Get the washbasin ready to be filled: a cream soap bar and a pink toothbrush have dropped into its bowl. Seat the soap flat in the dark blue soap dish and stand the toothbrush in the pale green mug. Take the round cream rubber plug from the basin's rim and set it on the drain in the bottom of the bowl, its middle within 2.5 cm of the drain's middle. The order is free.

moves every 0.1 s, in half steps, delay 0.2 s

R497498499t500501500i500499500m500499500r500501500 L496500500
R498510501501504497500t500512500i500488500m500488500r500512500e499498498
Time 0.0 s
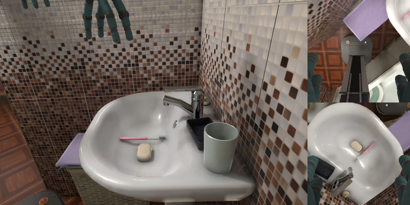C526 R470511379500600500430500572112t519434631i519566631m481566631r481434631e432467313 L395488444500600500570500428112t519566631i519434631m481434631r481566631e323420469

R500528504502512496500e497492499
R505552508503522493500t500511500i500489500m500489500r500511500e497492499 L497498499
R510574512503532491500t500511499i500490499m500490499r500510499
R513590513505538490500t500503500i500496500m500496500r500504500
R515598516506542487500t500514500i500479500m500479500r500521500e511552502
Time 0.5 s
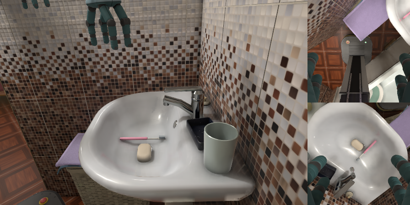C526 R471517380502600501436501577090t519447631i519553632m481553632r481447632e432466313 L394488444500600500570500428112t519566631i519434631m481434631r481566631e323420469

R514602517506542487500t500503500i500497500m500497500r500503500
R515602519506544487500t500515499i500480499m500480499r500520499
R515602519506544487500t500497499i500505499m500505499r500495499
R516604521506544487500t500496500
R516602521505544485500
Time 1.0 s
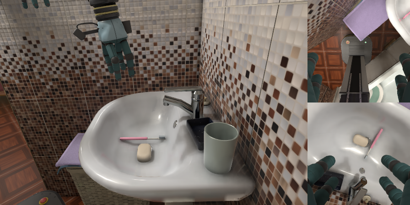C526 R475538384511599502462502592059t519462631i519537632m481537632r481463632e434477314 L395488443500600500570500428112t519566631i519434631m481434631r481566631e323420469

R513600520505542485500t500497500
R512588518506538487500
R510576515505532490500
R507552510503522491500
R503528505501512494500
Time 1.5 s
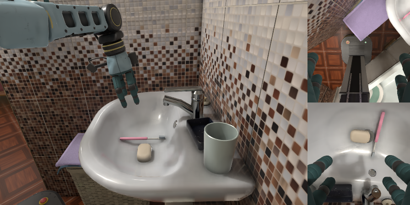C526 R479559388520598501491501600074t519455631i519545631m481545631r481455631e434498318 L395488444500600500570500428112t519566631i519434631m481434631r481566631e323420469

hold
R497500499
hold
hold
hold
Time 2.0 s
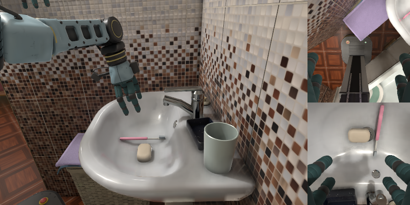C526 R479564388523597500499500600074t519455631i519545631m481545631r481455631e433504320 L395488443500600500570500428112t519566631i519434631m481434631r481566631e323420469

hold
R497496499
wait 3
L496500500
R497506499e502506499 L496508500e503510501
R497522499e502520499 L496524500e503524501
R497540499e500538500 L497542499e503540501
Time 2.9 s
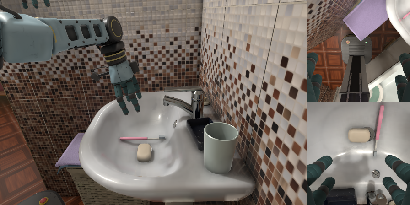C526 R479564388523597500499500600074t519455631i519545631m481545631r481455631e433503320 L394489443500600500570500428112t519566631i519434631m481434631r481566631e323420469

R497556499e498552501 L497556499e504550500
R496562500e498558501 L497562499e506554501
R496558500e498556501 L496558500e503554501
R496552500e500554500 L496554500e501554502
R497550499e500554500 L496552500e501554502
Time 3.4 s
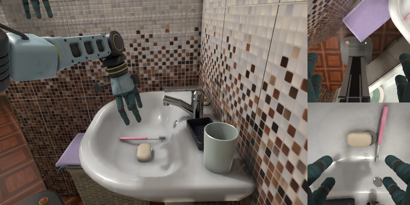C526 R479574388523597500499500600074t519455631i519545631m481545631r481455631e433511320 L395498443500600500570500428112t519566631i519434631m481434631r481566631e324427469

R497548499e500554500 L496550500e502554499
R497550499e501554502 L497550499e502554499
R497550499e501554502 L497550499e502554499
R497548499e501554502 L497548499e502554499
R498538501e502550499 L497538499e499552498
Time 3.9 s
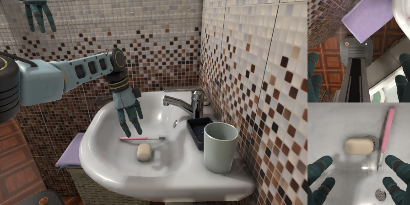C526 R479585388523597500499500600074t519455631i519545631m481545631r481455631e433522320 L394510444500600500570500428112t519566631i519434631m481434631r481566631e324438469

L496522500
hold
hold
hold
hold
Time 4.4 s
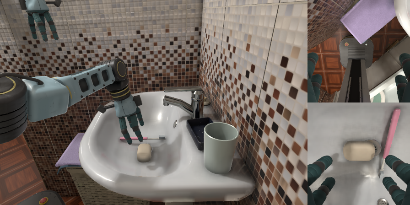C526 R479591388523597500499500600074t519455631i519545631m481545631r481455631e433530320 L394516444500600500570500428112t519566631i519434631m481434631r481566631e323447469

R503524501500502500500
R507548500
R513572501500502500500
R516582502500502500500
R514578500
R512564500502502499500
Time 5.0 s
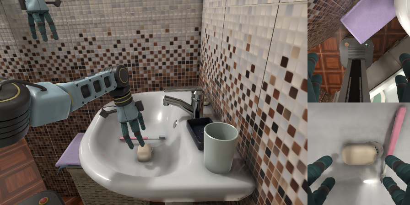C526 R481598389522597500500500600075t519455631i519545631m481545631r481455631e432534322 L394516444500600500570500428112t519566631i519434631m481434631r481566631e323447469

R510550501 L497500499
R507538500
R503524501
hold
hold
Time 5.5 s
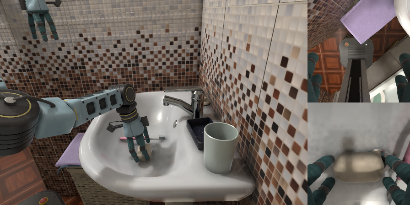C526 R484611389522598500501500600075t519455631i519545631m481545631r481455631e431541326 L394516443500600500570500428112t519566631i519434631m481434631r481566631e323447469

hold
Rt500506500i500495500m500495500r500505500
hold
Ri500495500m500495500r500505500
Rt500505500i500495500m500495500r500505500
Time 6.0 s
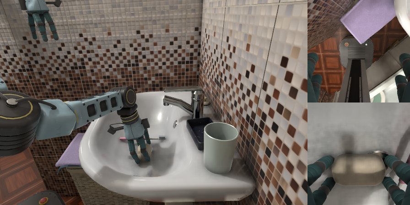C526 R484613389522597500501500600070t518457631i519544631m481544631r481456631e431542326 L394516443500600500570500428112t519566631i519434631m481434631r481566631e323447469

Rt500501500i500495500m500499500r500501500
Ri500499500
Rt500505500i500492500m500491500r500509500
Rt500511499i500484499m500482499r500518499
Rt500515498i500478497m500477497r500523497
hold
R499486498r500522497
R499466498m500478497
R507438493499498498500
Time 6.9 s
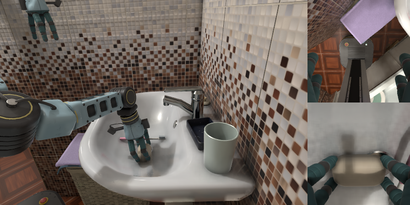C526 R484613389522597500501499600058t519463630i519538631m481541631r481460631e431541326 L394516443500600500570500428112t519566631i519434631m481434631r481566631e323447469

R518412484499496498500
R530396473499494498500
R544388465500492500500
R555390460500492500500
R565394458500494500500
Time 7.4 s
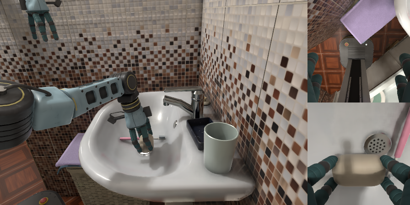C526 R488598386523597500499500600058t519463630i519538631m481541631r481460631e433535323 L394516443500600500570500428112t519566631i519434631m481434631r481566631e323447469

R574402457500494500500
R583410456499494498500
R593422456501494497500
R603436460501494497500
R608454468501494497500
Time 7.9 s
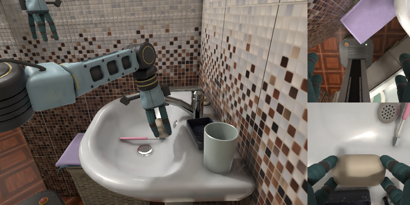C526 R505576376523597502493500600058t519463630i519537631m481541631r481460631e437525322 L394516443500600500570500428112t519566631i519434631m481434631r481566631e323447469

R611472476499494498500
R600486485498494497500
R583496492
R554500496
R528500499498498497500
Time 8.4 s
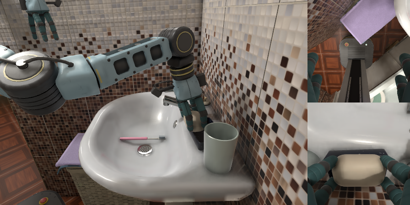C526 R526570370523597504489499599058t519463630i519537631m481541631r481460631e443526336 L395516443500600500570500428112t519566631i519434631m481434631r481566631e323447469

hold
hold
hold
hold
hold
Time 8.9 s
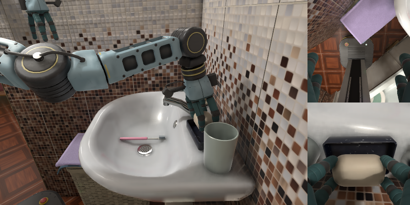C526 R532570370524597503487500599058t519463630i519537631m481541631r481460631e446524344 L394516443500600500570500428112t519566631i519434631m481434631r481566631e323447469

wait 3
R499510503
R504524502500498500500
R505534504
R501538502
R497534499
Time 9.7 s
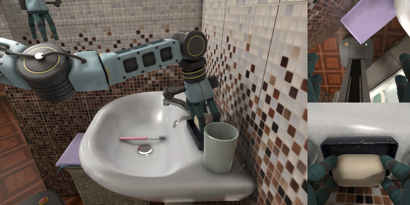C526 R532573370524597503487500599058t519463630i519537631m481541631r481460631e446525345 L394516443500600500570500428112t519566631i519434631m481434631r481566631e323447469

R494530499
R496518500
hold
hold
hold
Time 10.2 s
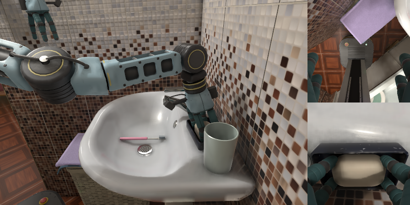C526 R533580371524597503487500599058t519463630i519537631m481541631r481460631e446527347 L394516443500600500570500428112t519566631i519434631m481434631r481566631e323447469

hold
Rt500506500i500490499m500489499r500511499
Rt500501500i500501500m500501500r500501500
Rt500498500i500502500m500502500r500498500
Rt500496500i500504500m500504500r500496500
Rt500493500i500505500m500504500r500495500
Rm500504500r500495500
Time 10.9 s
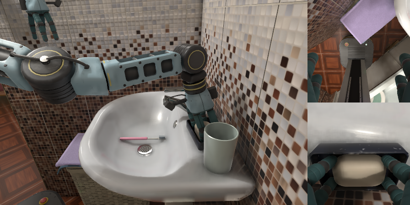C526 R533580371524597503487500599062t519462631i519540631m481543631r481458631e446527347 L395516443500600500570500428112t519566631i519434631m481434631r481566631e323447469

Rm500499500r500499500
Ri500501500m500498500r500501500
R493486500
R487466499
R483444496
R479430497
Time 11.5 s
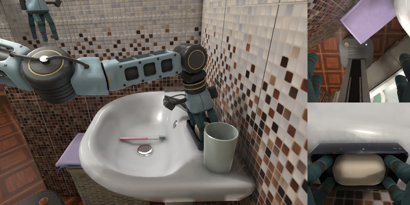C526 R533579371524597503487500599072t519456631i519544631m481545631r481455631e446527347 L395516443500600500570500428112t519566631i519434631m481434631r481566631e323447469

R481438496
R486460497
hold
hold
hold
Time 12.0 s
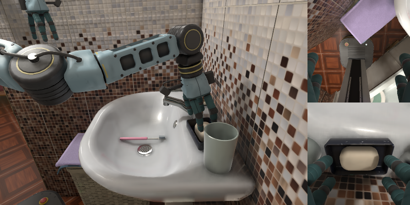C526 R530568370524597503487500599072t519456631i519544631m481544631r481455631e445525341 L394516443500600500570500428112t519566631i519434631m481434631r481566631e323447469

hold
R472506501499502503500t499507501i500495500m500494500r500506500
R447514503t499513501i500489500m500488500r500512500
R420528505500504507500t500513500i500488500m500488500r500512500
R401536509501506509500t500512500i500488500m500488500r500512500
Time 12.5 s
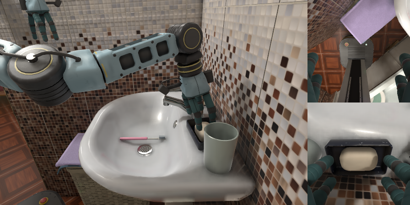C526 R528568370523597503487500599067t519459631i519542631m481542631r481458631e445525341 L395516444500600500570500428112t519566631i519434631m481434631r481566631e323447469

R391544516500506512500t500512500i500488500m500488500r500512500
R390548526499506513500t500510500i500488500m500488500r500512500e472508449
R395554540500508514500t500506500i500494500m500495500r500505500e480516473
R403558553499508517500t500503500i500494500m500495500r500506500e486530497
R418562568499510517500t500504499i500495499m500496499r500505499
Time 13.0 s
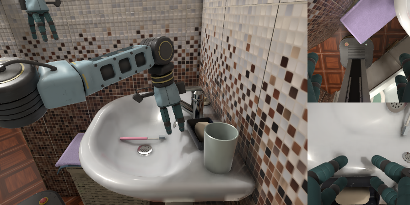C526 R508577374518598502491500600030t519478631i519524631m481524631r481476631e438527326 L394516443500600500570500428112t519566631i519434631m481434631r481566631e323447469

R432562580499510517500t500507498i500489497m500489497r500511497
R451560589499510517500t500499500i500499500m500498500r500501500
R463556591501508516500t500498501m500501501
R473548584500508514500
R481538567500506512500t500499500
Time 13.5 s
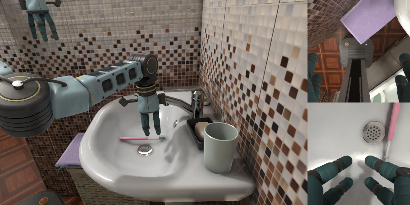C526 R493591391505600500499500600021t519481631i519518631m481518631r481482631e438537335 L395516443500600500570500428112t519566631i519434631m481434631r481566631e323447469

R488522544m500501500
hold
hold
hold
hold
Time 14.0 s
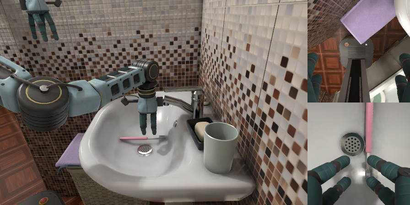C526 R490596400499600500502500600023t519480631i519520631m481520631r481480631e438541344 L394516444500600500570500428112t519566631i519434631m481434631r481566631e323447469

hold
hold
hold
R499498498
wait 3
R491510508
R484524515
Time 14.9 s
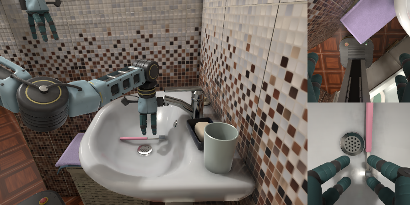C526 R491596400500600500502500600023t519480631i519520631m481520631r481480631e438541344 L394516443500600500570500428112t519566631i519434631m481434631r481566631e323447469

R488536522
R499544524
R507546522500500500500
R509548513
R504542507
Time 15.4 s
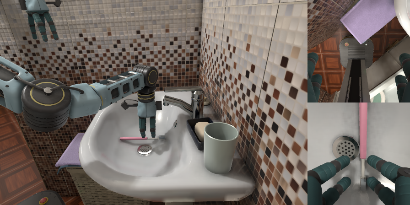C526 R490603403499600500502500600023t519480631i519520631m481520631r481480631e438543346 L394516443500600500570500428112t519566631i519434631m481434631r481566631e323447469

R501534502
R498520501
hold
hold
hold
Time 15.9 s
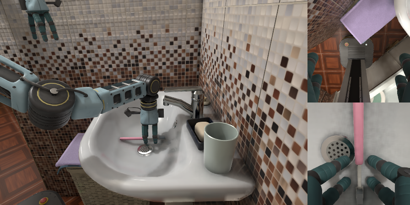C526 R491611405499600500502500600023t519480631i519520631m481520631r481480631e437545351 L394516443500600500570500428112t519566631i519434631m481434631r481566631e323447469

R497498499t500505500i500495500m500495500r500505500
hold
Ri500495500m500495500r500505500
Rt500505500i500495500m500495500r500505500
Ri500495500m500495500r500505500
Rt500505500i500495500m500495500r500505500
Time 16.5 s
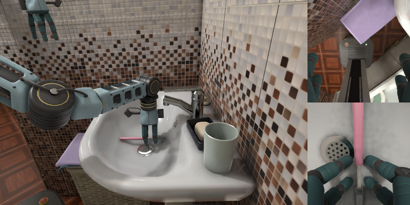C526 R491611405499600500502500600014t519485631i519515631m481515631r481485631e437545351 L394516443500600500570500428112t519566631i519434631m481434631r481566631e323447469

Rt500499500i500499500m500495500r500505500
Rt500499500m500495500r500505500
Rm500499500r500505500
Rt500504499i500494498m500496498r500504498
Rt500507498i500489496m500491496r500508496
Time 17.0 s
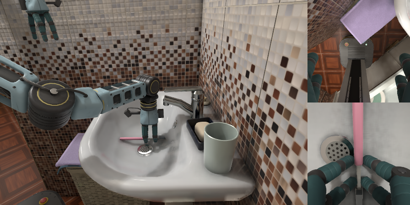C526 R491611405499600500502500600009t519487631i519512632m481510631r481491632e437545351 L394516443500600500570500428112t519566631i519434631m481434631r481566631e323447469

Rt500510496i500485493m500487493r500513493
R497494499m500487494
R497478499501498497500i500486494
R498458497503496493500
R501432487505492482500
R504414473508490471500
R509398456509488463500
